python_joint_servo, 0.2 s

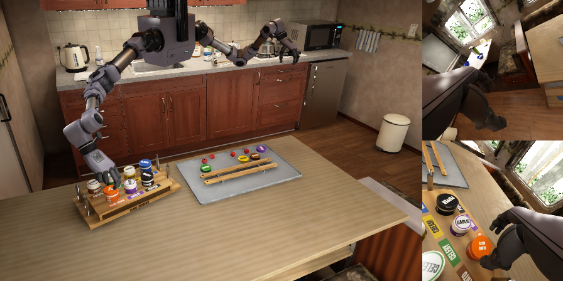R joints 9 68 48 97 -58 -54, 378 -769 972, 0 0 -100, 100 9 0, 59, tips 15 10 124, 24 84 126, 5 84 125, -11 40 66, -27 37 59. L joints 35 44 109 45 -101 14, 539 459 1214, 0 0 -100, -100 -1 0, 66, tips 15 -6 125, 24 -88 125, 5 -87 126, -11 -40 66, -27 -38 59. Torso joints 789. Base. Camera 1246 -1312 1673, -51 71 -48, 81 59 1
right.servo_j([0.163, 1.185, 0.839, 1.690, -1.010, -0.946])
right.gripper.move(0.059)
right.move_thumb(0.015, 0.010, 0.124)
right.move_index(0.024, 0.084, 0.126)
right.move_middle(0.005, 0.084, 0.125)
right.move_ring(-0.011, 0.040, 0.066)
right.move_little(-0.027, 0.037, 0.059)
left.servo_j([0.603, 0.773, 1.910, 0.783, -1.771, 0.242])
left.gripper.move(0.066)
left.move_thumb(0.015, -0.006, 0.125)
left.move_index(0.024, -0.088, 0.125)
left.move_middle(0.005, -0.087, 0.126)
left.move_ring(-0.011, -0.040, 0.066)
left.move_little(-0.027, -0.038, 0.059)
torso.move(0.789)
base.move(0.000, 0.000, 0.000)

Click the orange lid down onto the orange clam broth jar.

right.servo_j([0.117, 1.196, 0.867, 1.721, -0.984, -0.937])
left.servo_j([0.604, 0.772, 1.909, 0.782, -1.772, 0.242])
left.move_thumb(0.015, -0.006, 0.124)
left.move_index(0.025, -0.088, 0.125)
left.move_middle(0.005, -0.088, 0.125)
left.move_ring(-0.012, -0.040, 0.065)
